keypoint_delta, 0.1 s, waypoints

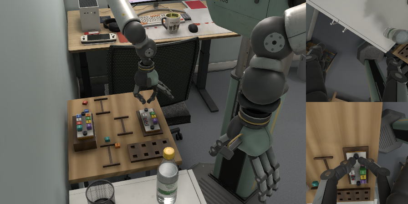R -21 744 1000, 0 100 0, 97 0 23, 3, tips 0 -11 145, 23 103 129, 0 9 147, -23 102 129. L 199 534 459, 0 100 0, -65 0 76, 126, tips 0 76 145, 23 -74 147, 0 -74 147, -23 -74 147. Camera 1629, 0 60 80, 100 -1 0

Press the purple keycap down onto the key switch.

R504502490506500501497500499t500515494i500496503m500478490r500498502 L500500500499500499500500500
